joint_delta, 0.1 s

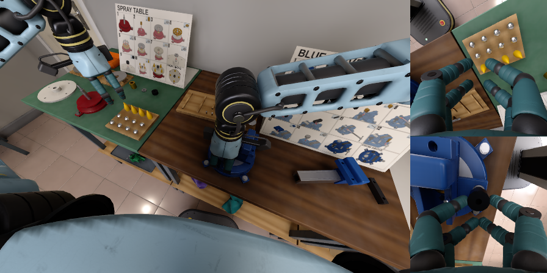R joints 118 19 -101 122 -67 76 102, 298 -1 92, 0 0 -100, -100 8 0, 27, tips 18 -21 130, 19 22 131, -19 7 128, -19 -7 128. L joints 106 77 -81 111 -77 111 89, 399 350 181, 0 0 -100, 62 79 0, 16, tips 19 17 131, 19 -16 131, -19 -16 131, -19 16 131. Torso joints 617. Base. Camera 123 15 455, 55 10 -83, 19 -98 0

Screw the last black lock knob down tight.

R486502513506491511387505t500498500i500502500m500502500r500497500 Lt500499500i500500500m500500500r500500500 B500500500
